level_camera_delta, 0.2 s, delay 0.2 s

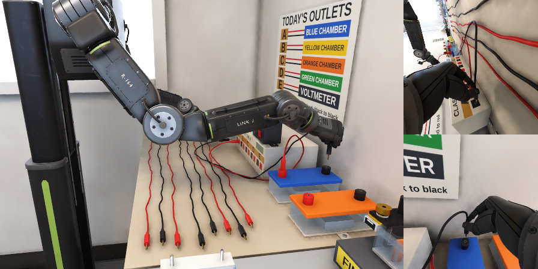R 353 252 740, 34 79 51, 93 -20 -31, 0, tips 17 34 104, 14 49 105, 5 37 57, -8 35 51, -18 34 46. L 78 368 1120, 80 59 9, -10 -1 99, 0, tips 16 -31 104, 15 -48 105, 6 -37 56, -8 -35 50, -18 -34 45. Base. Camera 410, 0 30 95, 100 0 0

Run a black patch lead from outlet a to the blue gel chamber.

R498517498505500501500t500507498i501493498m500500501r500500500l500500500 L513499503500514498501t501494498i501506498m500500500r500500500l500500500 B500500500
